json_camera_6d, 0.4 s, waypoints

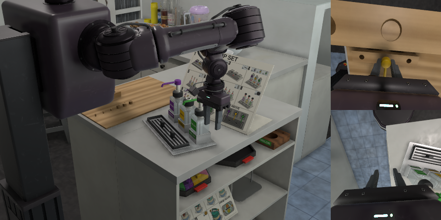R 162 47 1344, 2 90 43, -64 -32 70, 40. L -309 -90 1874, -1 89 46, 74 -30 60, 26. Base. Camera 783, -1 -90 -43
{"right": {"position": [0.162, 0.047, 1.344], "rotation": [-0.765, 0.288, -0.575, -0.644, -0.320, 0.696], "gripper": 0.040}, "left": {"position": [-0.309, -0.090, 1.874], "rotation": [-0.668, -0.347, 0.658, 0.744, -0.295, 0.600], "gripper": 0.026}, "base": [0.000, 0.000, 0.000]}

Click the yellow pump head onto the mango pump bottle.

{"right": {"position": [0.163, 0.047, 1.344], "rotation": [-0.766, 0.290, -0.574, -0.643, -0.313, 0.699], "gripper": 0.040}, "left": {"position": [-0.309, -0.112, 1.863], "rotation": [-0.668, -0.350, 0.656, 0.744, -0.297, 0.599], "gripper": 0.000}, "base": [0.000, 0.000, 0.000]}
